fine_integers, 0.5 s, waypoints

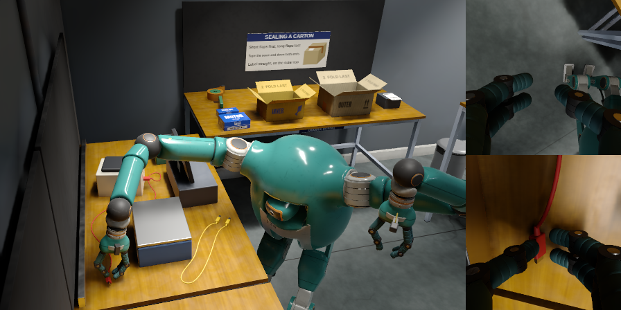R 617 -392 30, 19 -9 -98, -77 60 -20, 10, tips 0 -13 144, 12 14 146, -12 14 146. L 351 371 279, 2 0 -100, 0 -100 0, 22, tips 0 20 145, 12 -19 147, -12 -20 147. Base. Camera 1362 411 1050, -78 -40 -48, -48 88 4
61658,-39201,2964,-13275,26920,-2496,956,0,-1272,14385,1151,1396,14611,-1152,1393,14631,35053,37111,27879,-31414,-41,-308,2248,0,2042,14546,1151,-1870,14670,-1151,-1962,14698,0,0,0

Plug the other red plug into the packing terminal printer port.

62621,-40105,1279,-13539,27235,-1494,1190,0,-1376,14392,1152,1257,14503,-1152,1201,14561,35204,37045,27853,-31406,-39,-289,2244,0,2015,14537,1152,-1895,14651,-1152,-1927,14688,-1,-23,0
